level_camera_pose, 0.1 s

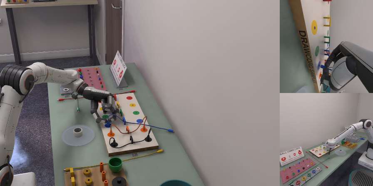R -111 953 1243, 31 57 -76, 94 -5 34, 0, tips 26 53 154, 26 78 157, 9 64 89, -14 61 79, -31 59 72. Base. Camera 1002, 2 53 85, 100 -4 0
R472738561531557424594495534000t500500500i500500500m500500500r500500500l500500500 B500500500

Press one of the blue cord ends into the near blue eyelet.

R472739562531557424594495535000t504526485i506475484r500500499l501500500
